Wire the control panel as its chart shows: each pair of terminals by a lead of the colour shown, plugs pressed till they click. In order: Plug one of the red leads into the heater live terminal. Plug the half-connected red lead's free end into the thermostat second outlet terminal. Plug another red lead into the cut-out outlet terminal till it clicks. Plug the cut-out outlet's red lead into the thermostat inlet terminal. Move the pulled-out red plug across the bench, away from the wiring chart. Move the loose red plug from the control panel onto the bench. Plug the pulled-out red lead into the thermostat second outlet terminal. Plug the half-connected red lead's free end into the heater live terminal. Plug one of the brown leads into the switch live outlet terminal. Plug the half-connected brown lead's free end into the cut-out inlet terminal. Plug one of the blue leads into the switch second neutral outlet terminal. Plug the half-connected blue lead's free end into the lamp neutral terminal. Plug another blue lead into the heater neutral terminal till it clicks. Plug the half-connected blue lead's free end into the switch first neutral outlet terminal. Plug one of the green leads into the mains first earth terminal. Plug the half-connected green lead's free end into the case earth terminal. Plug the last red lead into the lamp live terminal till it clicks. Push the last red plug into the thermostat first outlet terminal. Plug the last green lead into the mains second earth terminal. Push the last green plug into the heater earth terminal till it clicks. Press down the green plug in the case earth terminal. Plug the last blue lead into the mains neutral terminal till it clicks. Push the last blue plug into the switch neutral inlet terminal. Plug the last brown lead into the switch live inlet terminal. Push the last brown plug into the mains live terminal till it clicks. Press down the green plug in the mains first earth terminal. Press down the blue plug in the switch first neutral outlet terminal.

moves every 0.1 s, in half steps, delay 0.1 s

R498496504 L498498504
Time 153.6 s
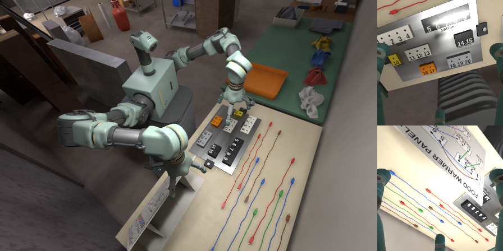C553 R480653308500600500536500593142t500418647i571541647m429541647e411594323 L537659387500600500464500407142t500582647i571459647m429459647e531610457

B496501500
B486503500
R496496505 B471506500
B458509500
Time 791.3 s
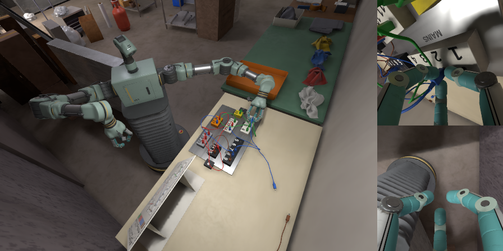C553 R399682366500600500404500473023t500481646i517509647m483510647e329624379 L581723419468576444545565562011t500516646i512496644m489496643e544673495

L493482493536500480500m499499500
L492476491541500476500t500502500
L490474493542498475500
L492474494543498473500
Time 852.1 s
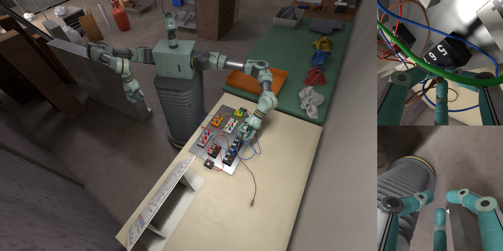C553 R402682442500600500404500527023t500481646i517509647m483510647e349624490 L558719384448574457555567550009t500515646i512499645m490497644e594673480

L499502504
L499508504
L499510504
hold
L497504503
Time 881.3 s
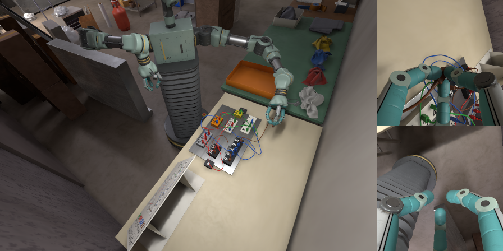C553 R437651432500600500400500492023t500481646i517509647m483510647e371592459 L599698394473559424480419444009t500515646i511500643m488500643e599650507

L491492516503502500500
L484488525507508497500
R497498500 L481488533517516493500
L480488535525524489500
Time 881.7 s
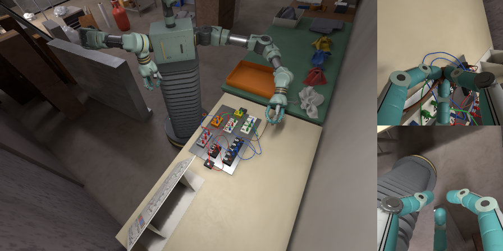C553 R437651433500600500400500492023t500481646i517509647m483510647e371592459 L598697396472561426479420443009t500515646i511500643m488500643e600649508

L481490536532530484500
L481492533536534481500
L482492531535536479500
L480492530535536479500
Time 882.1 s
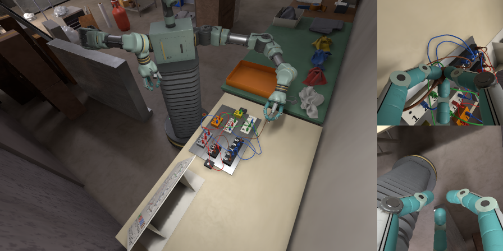C553 R437651433500600500400500492023t500481646i517509647m483510647e371592459 L595697402467574442463433436009t500515646i511500643m488500643e599645506

L482492531534534477500
L481492533532534476500
L479494532532534474500
L479494532530536472500
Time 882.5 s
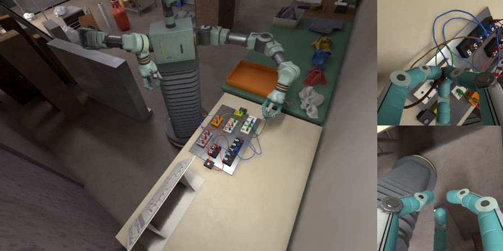C553 R437651432500600500400500492023t500481646i517509647m483510647e371592459 L592697408468588465441453434009t500515646i511500643m488500643e596639498

L479494532527536470500
L479494532527536470500
L479496532525534469500
L479498532524534468500
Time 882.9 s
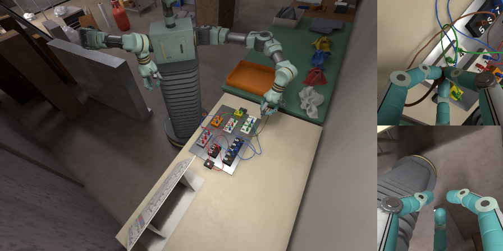C553 R437651432500600500400500492023t500481646i517509647m483510647e371592459 L590697412477596482425470441009t500515646i511500643m488500643e594636494

L479502532522534466500
L479504532520536465500
L478506531519536464500
L478508531517536463500
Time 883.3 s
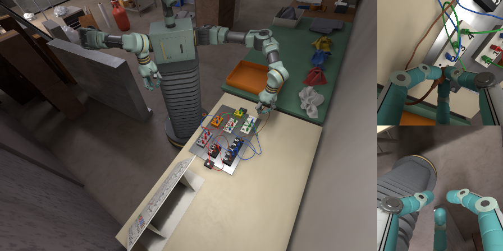C553 R437651432500600500400500492023t500481646i517509647m483510647e372592459 L587698417493600496411492454009t500515646i511500643m488500643e592632491

L478512531515534462500
L479516529513534462500
L483520527511534461500
L484524523509534460500
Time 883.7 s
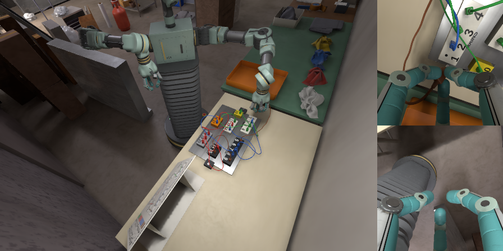C553 R437651432500600500400500492023t500481646i517509647m483510647e372592459 L585701422516599504405516475009t500515646i511500643m488500643e590628488

L486528519507536460500
L487530515507536460500
L489534512504536461500
L490536507503534462500
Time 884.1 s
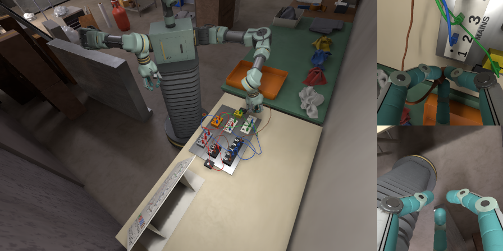C553 R437651432500600500400500492023t500481646i517509647m483510647e372592459 L584705425538593502408538494009t500515646i511500643m488500643e587627485

L494548505501526468500
L495558504499520477500
L496558505
L498550503
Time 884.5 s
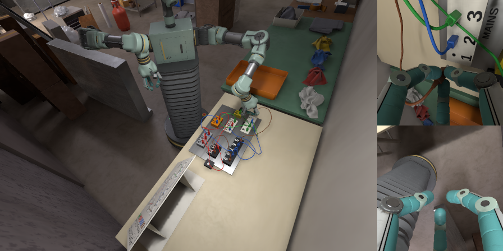C553 R437651432500600500400500492023t500481646i517509647m483510647e372592459 L584713425550586498414550505009t500515646i511500643m488500643e585629482

L498530503
hold
hold
L498498503
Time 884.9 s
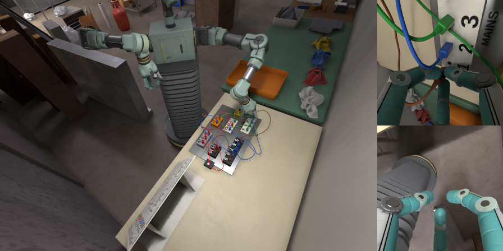C553 R437651432500600500400500492023t500481646i517509647m483510647e372592459 L584718425551586497414551506009t500515646i511500643m488500643e585633480

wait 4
L500498503
hold
hold
hold
L499500504500500493500
L498504506501500486500
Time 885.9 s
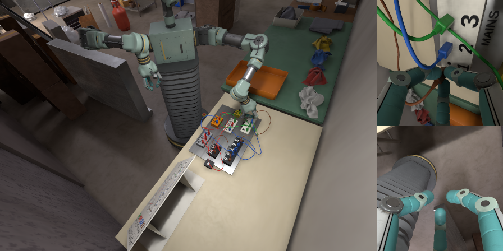C553 R437651432500600500400500492023t500481646i517509647m483510647e372592459 L584719425552586497415552506009t500515646i511500643m488500643e585633480

L498506506501500481500
L498506503499500482500
L498506503499500487500
L498504503
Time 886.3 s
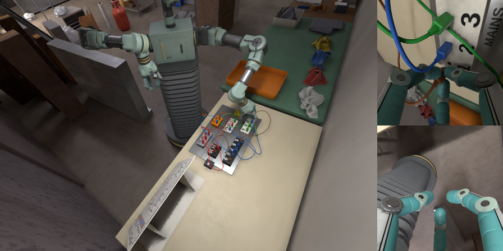C553 R437651432500600500400500492023t500481646i517509647m483510647e372592459 L584720425559581497419559506009t500515646i511500643m488500643e582633478

L498504503
L498504503
L499506502
L499506502
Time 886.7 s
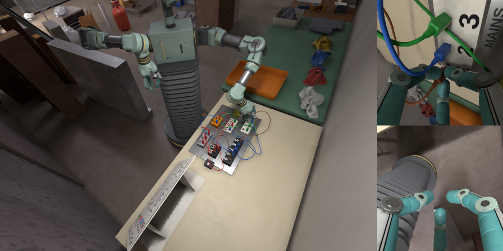C553 R437651433500600500400500492023t500481646i517509647m483510647e372592459 L584721426560580497420560506009t500515646i511500643m488500643e581634476

L499508502
L498510503
hold
hold
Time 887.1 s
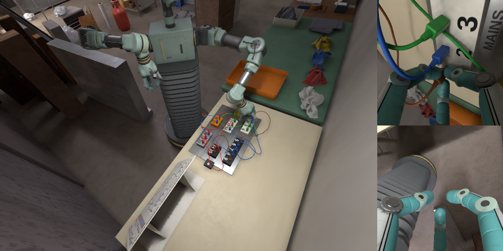C553 R437651433500600500400500492023t500481646i517509647m483510647e372592459 L584722426560580497421560506009t500515646i511500642m488499643e581635476

hold
hold
hold
L503506502
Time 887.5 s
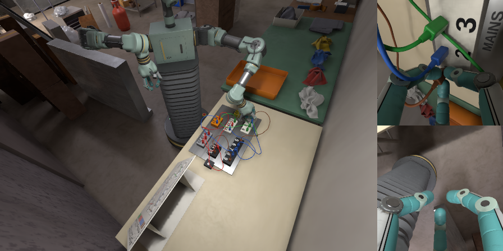C553 R437651433500600500400500492023t500481646i517509647m483510647e372592459 L584722426560580497421560506009t500515646i511500642m488499643e581635476

L505510504
L505514504
L505514504
L505514504
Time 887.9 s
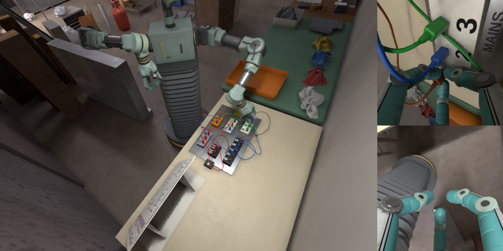C553 R437651433500600500400500492023t500481646i517509647m483510647e372592459 L584723425560580496421561506008t500514646i511499642m488498643e581636476

L505514504
hold
L504512505
hold
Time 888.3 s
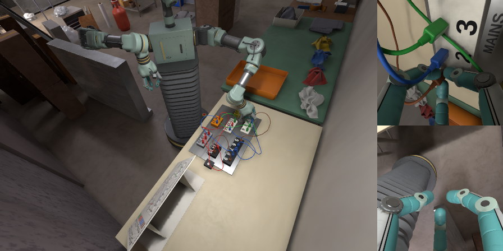C553 R437651433500600500400500492023t500481646i517509647m483510647e372592459 L584723425560580496421561506008t500514646i511499642m489498642e581636476

hold
L504504505t500508501i510490505m491491505
L504494505502500501500t500509501i511488505m490489505
L505488504502500514500t500511501i512487505m489488505
